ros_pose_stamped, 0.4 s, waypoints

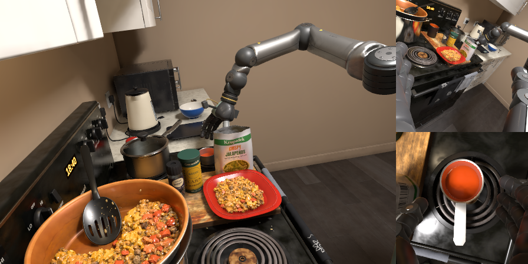R 273 -717 1009, 42 -22 -88, -47 -88 0, 91, tips 0 -55 146, 23 54 147, 0 54 147, -23 54 147. L 484 65 1259, -1 -100 -7, -93 -1 36, 126, tips 0 76 145, 23 -74 147, 0 -74 147, -23 -74 147. Camera 974 -184 1425, -69 -60 -39, -61 78 -12
right_pose: {position: {x: 0.2731, y: -0.7166, z: 1.0087}, orientation: {x: 0.941, y: -0.236, z: 0.237, w: 0.058}}
right_gripper: {position: 0.0914}
right_thumb: {thumb_x: 0.0000, thumb_y: -0.0551, thumb_z: 0.1458}
right_index: {index_x: 0.0230, index_y: 0.0541, index_z: 0.1471}
right_middle: {middle_x: 0.0000, middle_y: 0.0540, middle_z: 0.1471}
right_ring: {ring_x: -0.0230, ring_y: 0.0540, ring_z: 0.1471}
left_pose: {position: {x: 0.4844, y: 0.0653, z: 1.2592}, orientation: {x: 0.601, y: -0.417, z: 0.381, w: 0.565}}
left_gripper: {position: 0.1261}
left_thumb: {thumb_x: 0.0000, thumb_y: 0.0757, thumb_z: 0.1449}
left_index: {index_x: 0.0230, index_y: -0.0741, index_z: 0.1465}
left_middle: {middle_x: 0.0000, middle_y: -0.0741, middle_z: 0.1465}
left_ring: {ring_x: -0.0230, ring_y: -0.0741, ring_z: 0.1465}

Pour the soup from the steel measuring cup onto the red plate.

right_pose: {position: {x: 0.2781, y: -0.7194, z: 1.0007}, orientation: {x: 0.941, y: -0.236, z: 0.237, w: 0.058}}
right_gripper: {position: 0.0878}
right_thumb: {thumb_x: 0.0000, thumb_y: -0.0504, thumb_z: 0.1452}
right_index: {index_x: 0.0230, index_y: 0.0523, index_z: 0.1468}
right_middle: {middle_x: 0.0000, middle_y: 0.0523, middle_z: 0.1468}
right_ring: {ring_x: -0.0230, ring_y: 0.0523, ring_z: 0.1468}
left_pose: {position: {x: 0.4844, y: 0.0654, z: 1.2593}, orientation: {x: 0.601, y: -0.417, z: 0.381, w: 0.565}}
